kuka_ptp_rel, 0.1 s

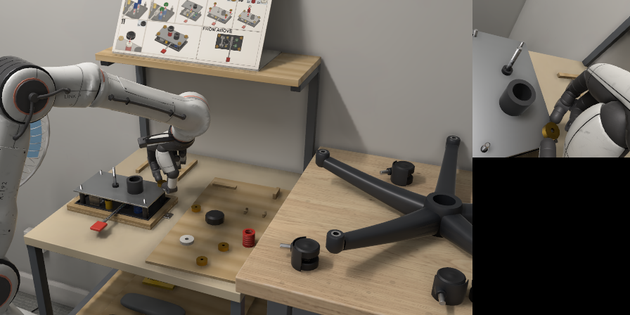R joints 20 16 101 26 70 -115, 615 -44 56, 2 4 -100, 59 80 5, 13, tips 24 41 155, 25 89 156, 9 63 99, -14 58 89, -31 58 80. Torso joints 342. Base. Camera -494 -785 785, 81 39 -44, 43 -90 1

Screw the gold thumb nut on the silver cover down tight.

GRIP(15.4)
SET_thumb({thumb_x -5.2, thumb_y 1.2, thumb_z 0.0})
SET_index({index_x 4.7, index_y -1.1, index_z 0.0})
